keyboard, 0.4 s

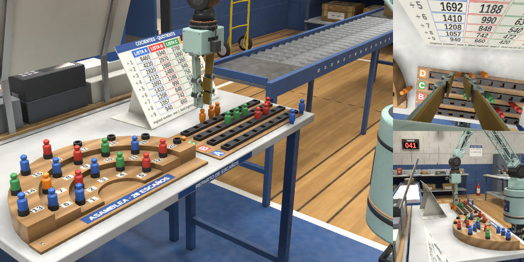R 22 550 1591, 0 100 -1, 64 1 76, 34. Base. Camera 1487, 0 39 92, 100 0 0

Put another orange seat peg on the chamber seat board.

> f18 w1
